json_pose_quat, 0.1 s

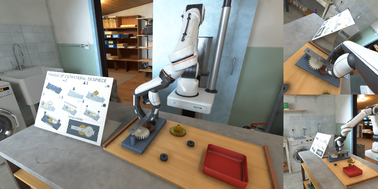R 605 -53 966, 0 1 -100, -2 -100 -1, 18, tips 21 45 176, 34 85 177, 8 85 178, -14 59 81, -31 59 74. Base. Camera 1104 210 1306, -80 -46 -38, -49 87 -2
{"arm": {"position": [0.605, -0.053, 0.966], "rotation": [0.004, -1.000, 0.008, -0.001], "gripper": 0.018, "thumb": [0.021, 0.045, 0.176], "index": [0.034, 0.085, 0.177], "middle": [0.008, 0.085, 0.178], "ring": [-0.014, 0.059, 0.081], "little": [-0.031, 0.059, 0.074]}, "base": [0.000, 0.000, 0.000]}

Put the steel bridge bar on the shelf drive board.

{"arm": {"position": [0.606, -0.054, 0.975], "rotation": [0.004, -1.000, 0.008, 0.000], "gripper": 0.003, "thumb": [0.024, 0.071, 0.166], "index": [0.032, 0.072, 0.173], "middle": [0.008, 0.071, 0.172], "ring": [-0.014, 0.060, 0.080], "little": [-0.031, 0.059, 0.072]}}
